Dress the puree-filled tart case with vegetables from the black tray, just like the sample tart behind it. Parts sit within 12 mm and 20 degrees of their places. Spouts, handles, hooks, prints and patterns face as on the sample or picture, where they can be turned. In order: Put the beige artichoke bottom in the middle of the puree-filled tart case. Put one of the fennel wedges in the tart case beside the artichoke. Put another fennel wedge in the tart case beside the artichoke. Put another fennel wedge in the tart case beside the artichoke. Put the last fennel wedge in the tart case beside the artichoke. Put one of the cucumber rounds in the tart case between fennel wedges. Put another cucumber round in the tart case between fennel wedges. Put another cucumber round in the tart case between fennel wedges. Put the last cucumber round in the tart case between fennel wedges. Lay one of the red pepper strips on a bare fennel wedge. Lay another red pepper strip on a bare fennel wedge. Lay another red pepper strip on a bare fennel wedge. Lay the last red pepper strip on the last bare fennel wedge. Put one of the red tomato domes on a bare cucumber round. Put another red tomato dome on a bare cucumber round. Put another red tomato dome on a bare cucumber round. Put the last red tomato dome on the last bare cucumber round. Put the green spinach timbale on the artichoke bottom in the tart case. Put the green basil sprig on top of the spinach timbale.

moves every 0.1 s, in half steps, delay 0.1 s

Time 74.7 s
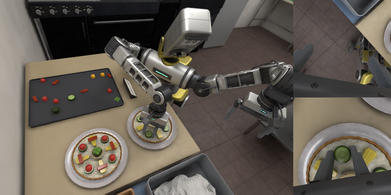C548 R522661338491597477407499536033e480598404 L600612325500600500416500555110e642587376

hold
hold
hold
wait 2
R500486500
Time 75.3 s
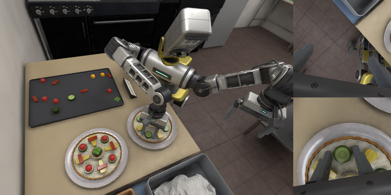C548 R522662338491597477407499536042e480598404 L600612326500600500416500555110e642587376

R497470503
R484456508
R464454516503500500503
R437464531504500499500
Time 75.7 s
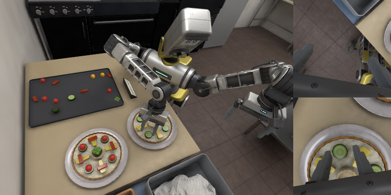C548 R520655339491597477407499536042e479596406 L601612325500600500416500555110e642587376

R414480543506500498500
R402490547506500498500
R402494547506500498500
R403496549506500498500e430502560
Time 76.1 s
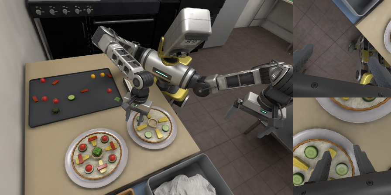C548 R501651348492598481407500536045e465594415 L600612326500600500416500555110e642587376

R401498550509500498500e437504562
R403500549509500498500
R402504547506500498500
R402506547506500498500
